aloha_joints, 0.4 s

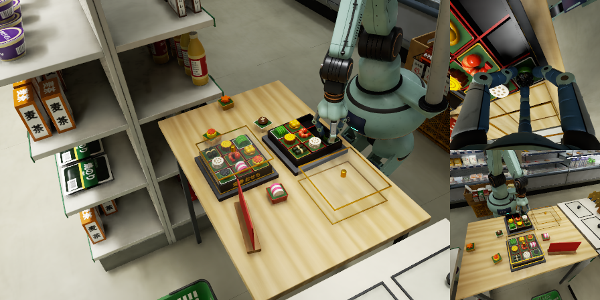R joints -28 6 136 -10 29 -87, 264 148 68, 1 0 -100, -54 84 0, 31, tips 0 -23 147, 20 11 147, -21 12 146. Torso joints 227. Base. Camera 914 929 927, -25 -70 -67, -91 41 -10
[-0.483, 0.102, 2.381, -0.168, 0.508, -1.514, 0.21, 0.000, -0.023, 0.147, 0.020, 0.011, 0.147, -0.021, 0.012, 0.146, 0.227, 0.000, 0.000, 0.000]

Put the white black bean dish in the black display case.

[-0.483, 0.099, 2.381, -0.168, 0.510, -1.514, 0.23, 0.000, -0.025, 0.147, 0.022, 0.012, 0.147, -0.023, 0.013, 0.146, 0.227, 0.000, 0.000, 0.000]
